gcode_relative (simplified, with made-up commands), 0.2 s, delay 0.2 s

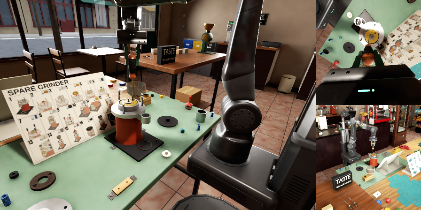R 474 127 365, -1 0 -100, 63 78 0, 31. Base. Camera -53 606 515, 56 -71 -43, -77 -64 5

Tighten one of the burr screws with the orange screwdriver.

G91 G1 X0.2 Y0.4 Z-0.1 A0.1 B0.1 C-24.9 S21.6
